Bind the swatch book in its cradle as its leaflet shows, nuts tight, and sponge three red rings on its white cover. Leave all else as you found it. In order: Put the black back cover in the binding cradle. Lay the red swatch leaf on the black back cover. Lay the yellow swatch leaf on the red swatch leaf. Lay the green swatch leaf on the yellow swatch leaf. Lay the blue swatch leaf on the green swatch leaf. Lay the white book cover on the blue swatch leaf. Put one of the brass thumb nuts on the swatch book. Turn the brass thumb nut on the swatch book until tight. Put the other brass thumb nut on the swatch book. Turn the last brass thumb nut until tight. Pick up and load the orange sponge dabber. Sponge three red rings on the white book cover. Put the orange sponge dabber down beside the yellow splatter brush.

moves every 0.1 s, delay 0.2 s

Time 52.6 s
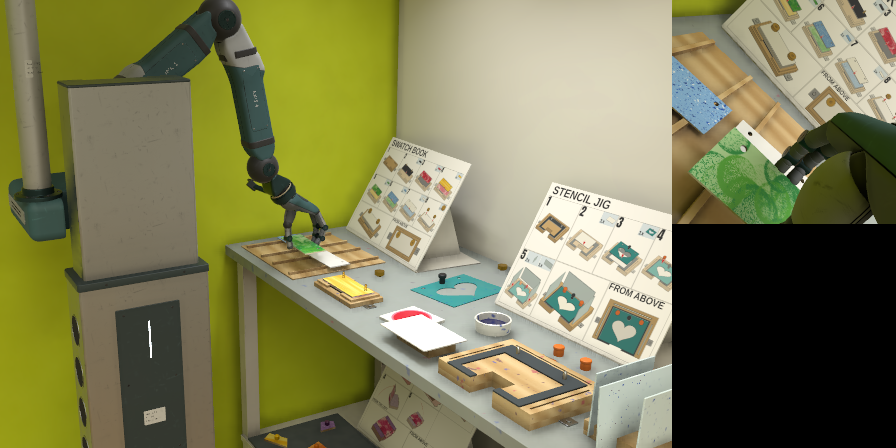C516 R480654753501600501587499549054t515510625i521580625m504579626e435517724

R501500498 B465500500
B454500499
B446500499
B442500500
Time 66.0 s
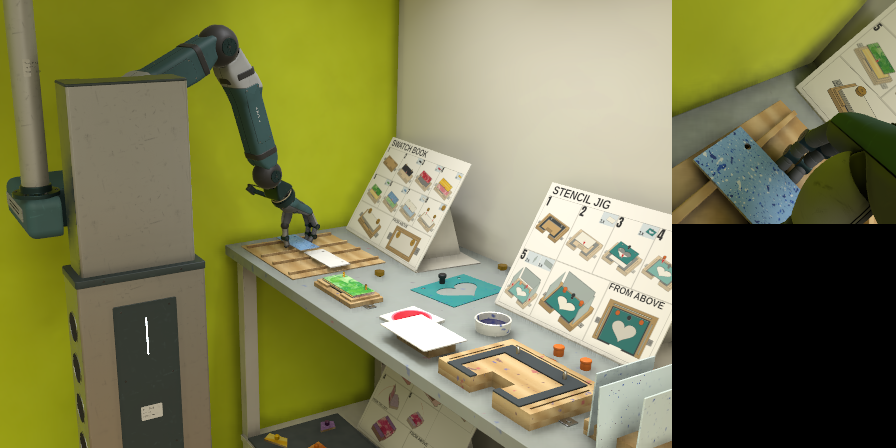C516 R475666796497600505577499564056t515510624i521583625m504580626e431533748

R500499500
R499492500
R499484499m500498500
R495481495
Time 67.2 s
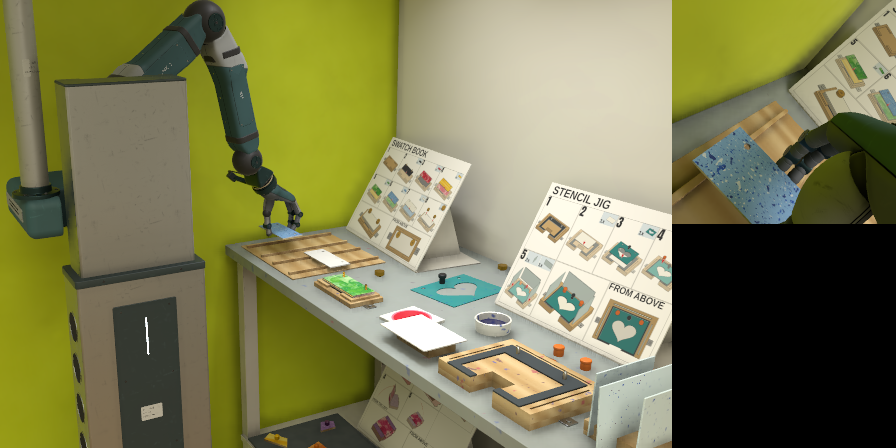C516 R462654784498600505577499564055t515511625i521582625m504580625e424518742

R500500500
hold
B495500500
B485500500
B474500500
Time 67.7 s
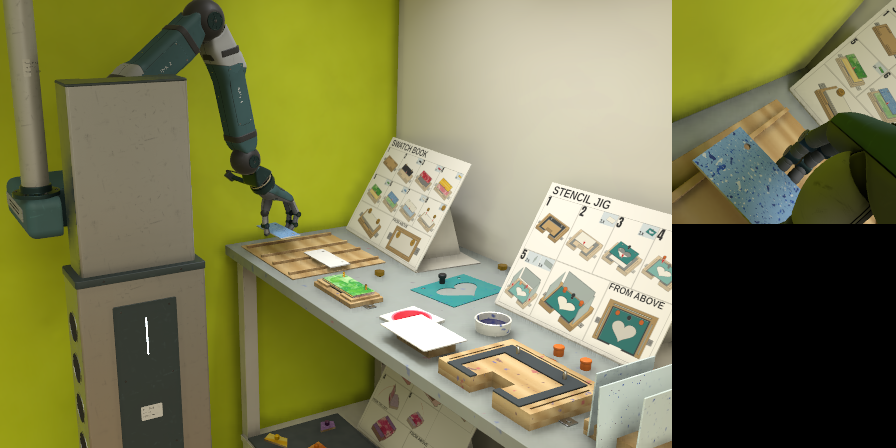C516 R462654784497600505577499564055t515511625i521582625m504580625e424518741

B464500500
B455500499
B448500499
B442500499
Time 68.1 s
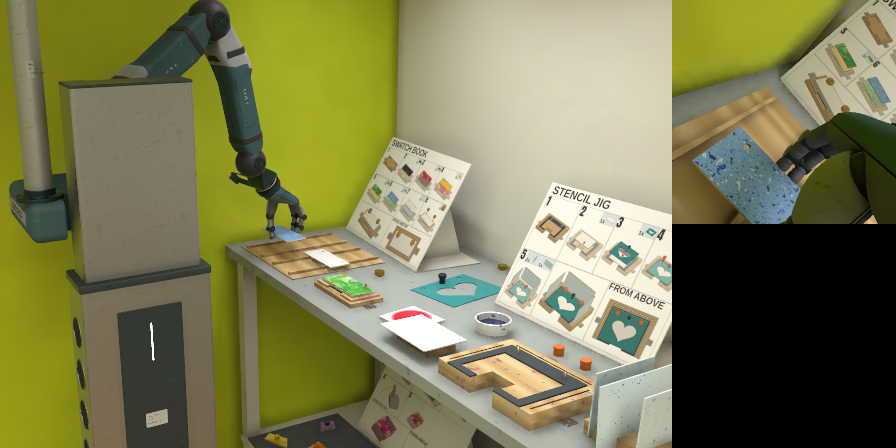C516 R469654773497600505577499564055t515511625i521582625m504580625e432518728

B437500500
B434500500
B433500499
B435500499
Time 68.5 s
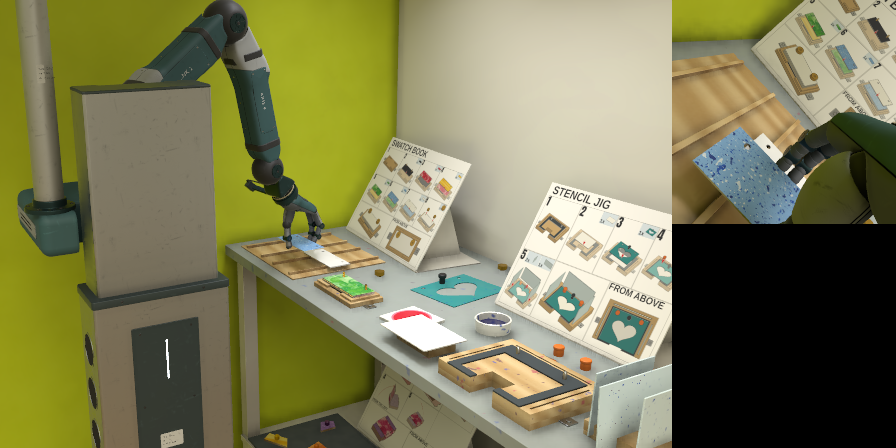C516 R482654750497600505577499564055t515511625i521582625m504580625e445518704

B438500500
B442500500
B448500499
B456500499
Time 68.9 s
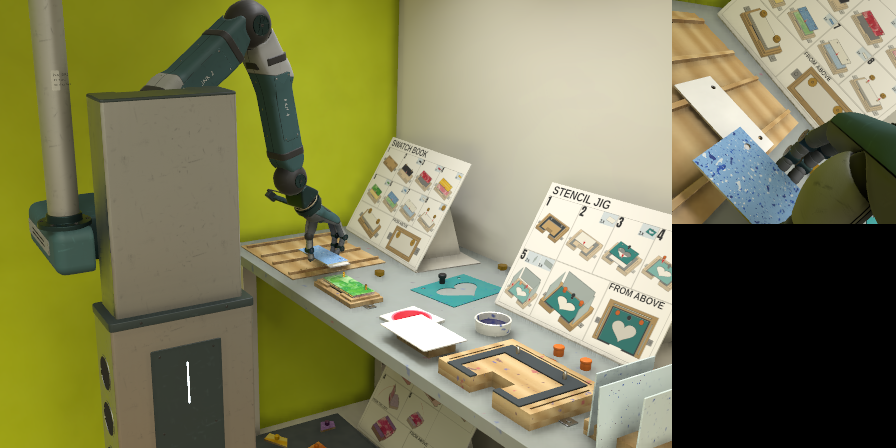C516 R496654725497600505577499564055t515511625i521582625m504580625e459518680

B465500500
B475500500
B486500500
hold
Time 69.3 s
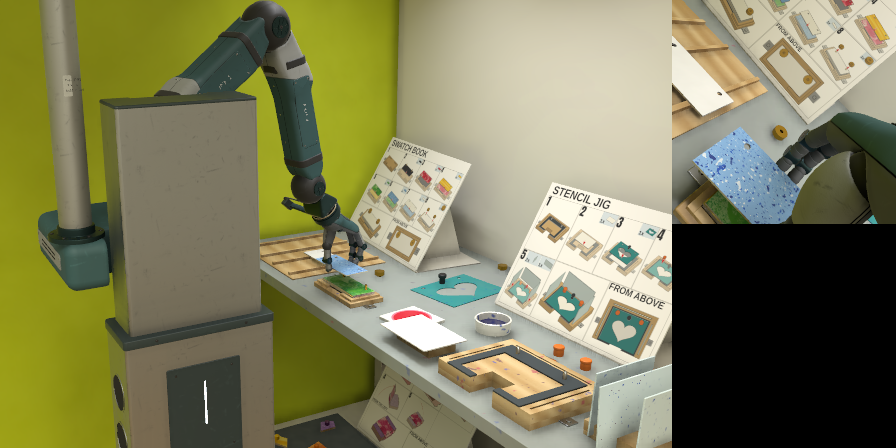C516 R505654709497600505577499564055t515511625i521582625m504580625e467518666

hold
hold
hold
R503505496500502501500
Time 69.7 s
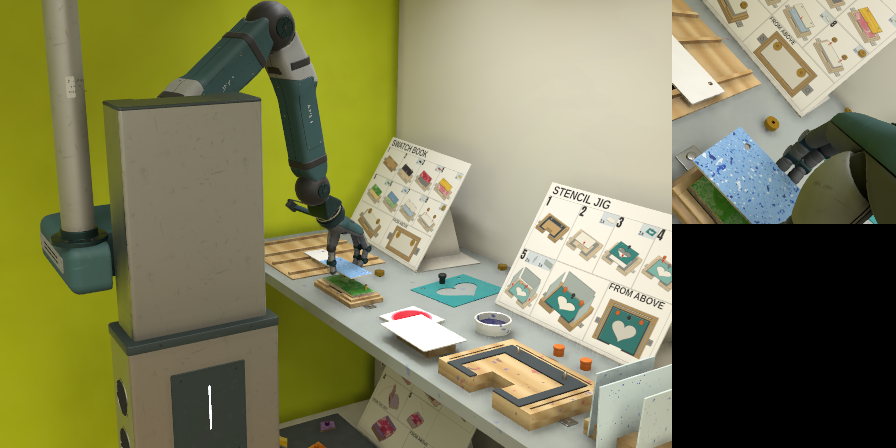C516 R506654708497600505577499564055t515511625i521582625m504580625e468518665

R505511493500503501500
R505512494
R503510497500501500500
R501506499
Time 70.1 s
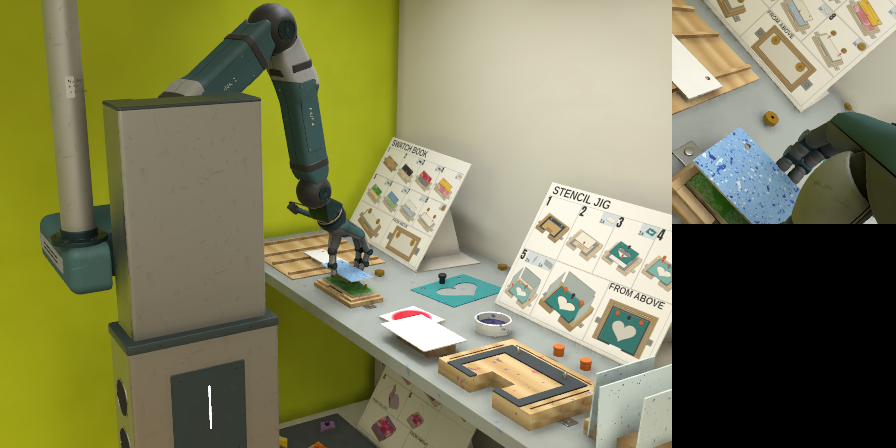C516 R507657706496600505579500561055t515511625i521582625m504580625e470521666

hold
hold
hold
hold
R500501500
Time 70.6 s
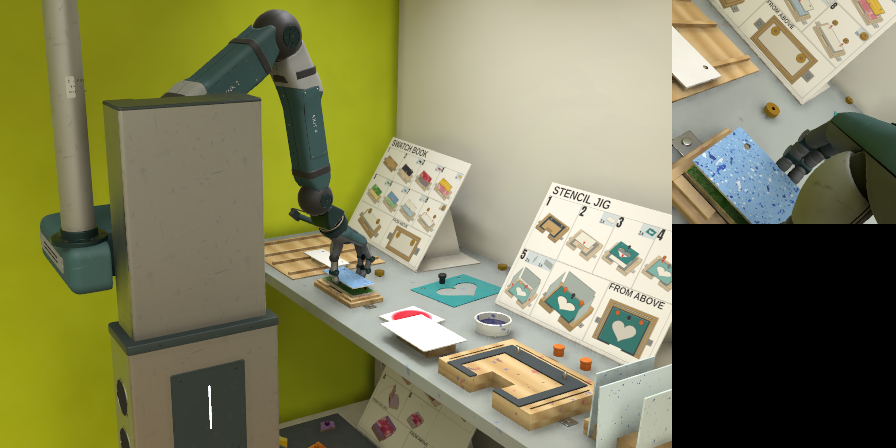C516 R507659705497600505579500561055t515511625i521582625m504580625e471522666

R500502500
R500502500
R500503500
R500504500
R500505500
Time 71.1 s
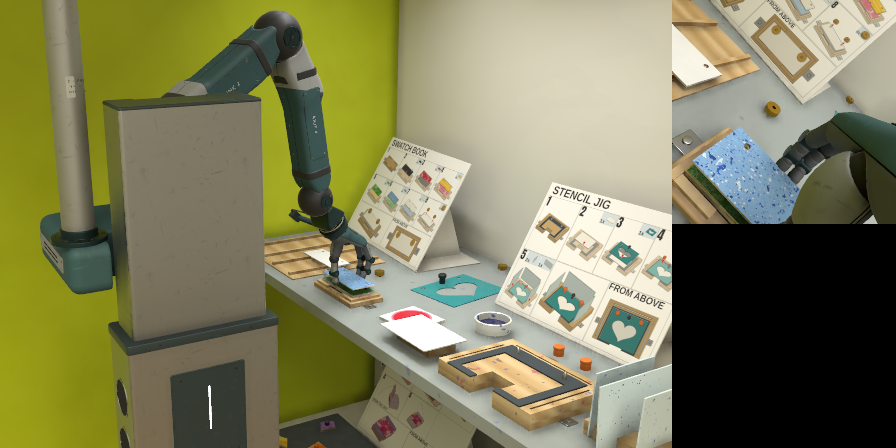C516 R508660706497600505579500561055t515511625i521582625m504580625e471523667

R500506500
R500506500
hold
R500501500
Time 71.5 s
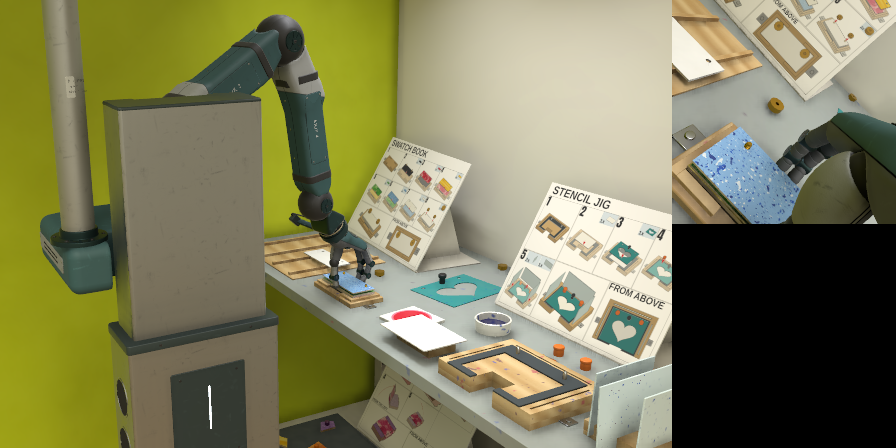C516 R508663706496600505579500561055t515511625i521582625m504580625e472525668

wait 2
Rt500502500i500499500m500499500
Rt500501500i500501500m500500501
Rt500498500i500502500m500502500
Rt500496500i500504500m500504500
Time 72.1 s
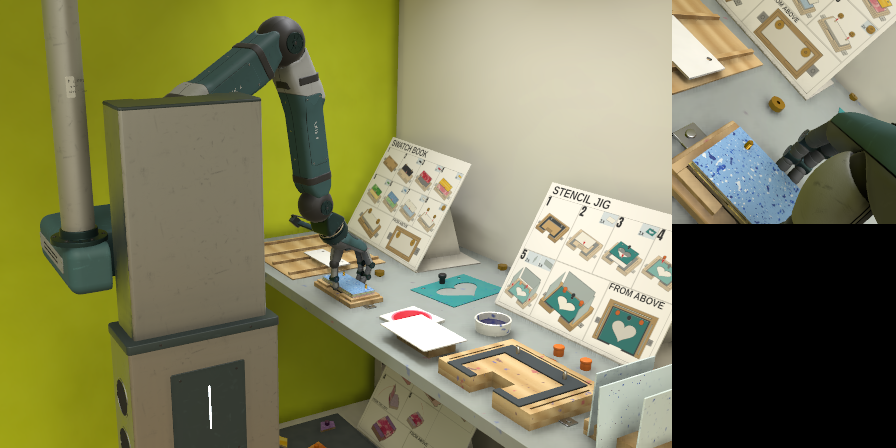C516 R508663705497600505579500561056t515511625i521583626m504581626e472526668

Rt500494500i500505500m500508499
Rt500496500
Ri500502500m500504500
hold
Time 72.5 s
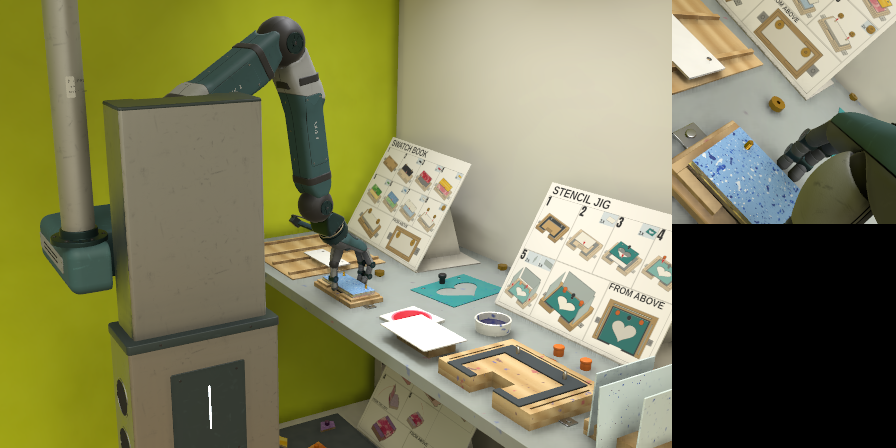C516 R508663706497600505579500561066t515506625i521588626m504587625e472526668

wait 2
R500489500
R502479498
R511480489500503500500
R523487479499505499500
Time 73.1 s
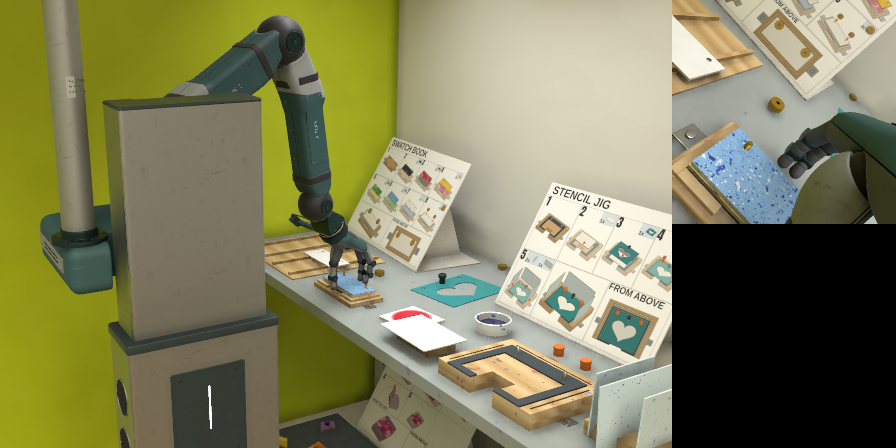C516 R508660706497600505579500561068t515505625i521588626m504588626e471522666

R532492471498507499500
R536494467498508499500
R538496465498508499500
R536497466497507499500
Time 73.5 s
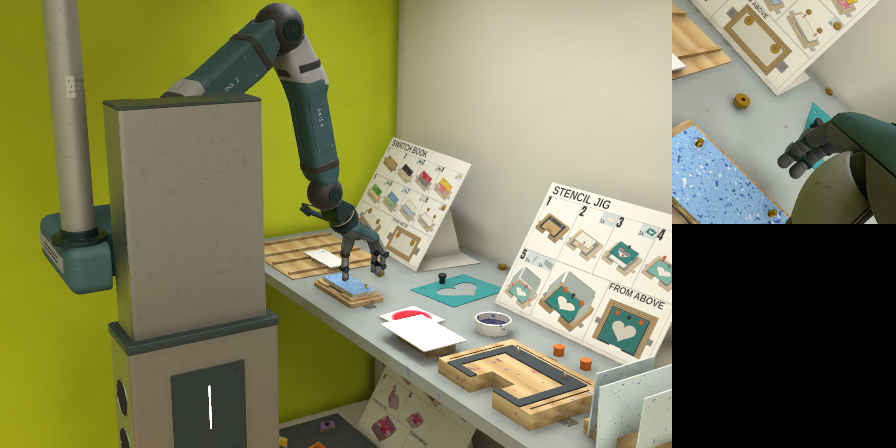C516 R518655696498600503584500554068t515505625i521588626m504588626e474519657

R529497472498505499500
R521498479499504499500
R512499488
hold
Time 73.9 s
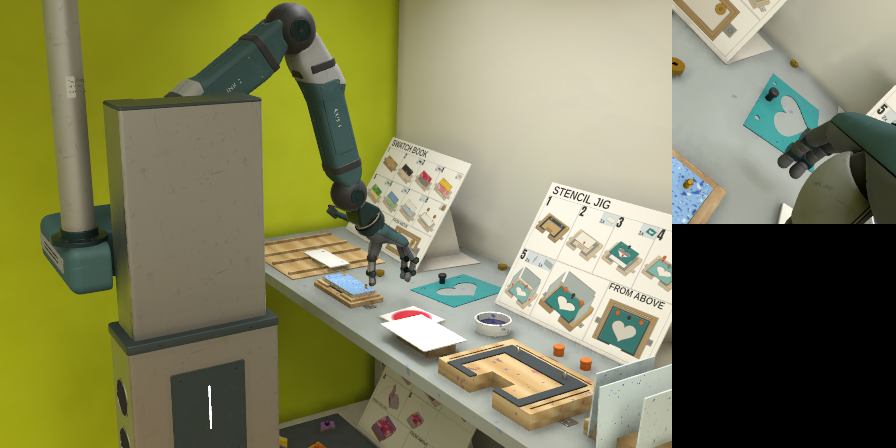C516 R532653683499600501589500546068t515505625i521588626m504588626e479519650

R501500498
R500500499500500500500
hold
hold
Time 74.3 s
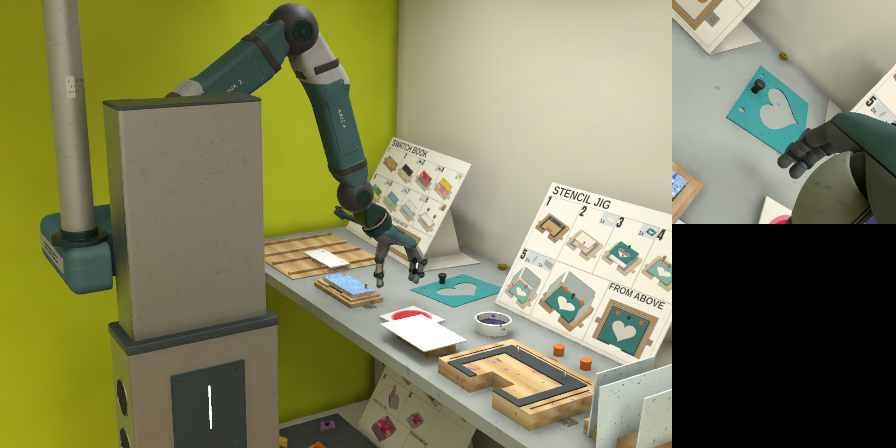C516 R534653681500600500590500545068t515505625i521588626m504588626e479519650

B502500500
B510500500
B521500500
B533500500
B542500500
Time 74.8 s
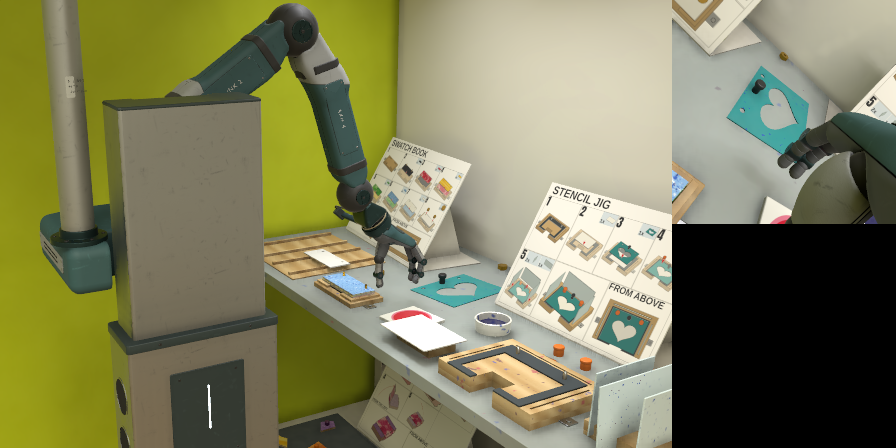C516 R532653683500600500590500544068t515505625i521588626m504588626e477519654

B550500500
B557500500
B562500500
B565500500
